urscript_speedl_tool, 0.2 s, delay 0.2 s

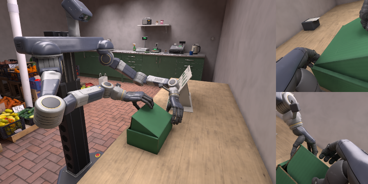R 49 364 748, 57 82 4, 82 -56 -10, 47, tips 15 16 124, 21 78 126, 4 78 125, -12 78 122, -27 80 109. L 184 447 768, -35 89 -31, -29 21 93, 75, tips 15 -2 124, 21 -93 125, 4 -92 126, -13 -92 122, -28 -94 107. Base. Camera 503, 0 34 94, 100 -1 0

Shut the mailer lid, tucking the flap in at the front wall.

speedl(in_tool([0.005, -0.020, 0.009, 0.00, 0.00, 0.00]), a=5) # right
rq_move(133) # right
set_thumb([0.000, 0.000, 0.000]) # right
set_index([0.000, 0.000, 0.000]) # right
set_middle([0.000, 0.000, 0.000]) # right
set_ring([0.000, 0.000, 0.000]) # right
set_little([0.000, 0.000, 0.000]) # right
speedl(in_tool([0.000, 0.000, 0.000, 0.00, 0.00, 0.00]), a=5) # left
rq_move(59) # left
set_thumb([0.000, 0.000, 0.000]) # left
set_index([0.000, 0.000, 0.000]) # left
set_middle([0.000, 0.000, 0.000]) # left
set_ring([0.000, 0.000, 0.000]) # left
set_little([0.000, 0.000, 0.000]) # left
set_base([0.000, 0.000, 0.00])
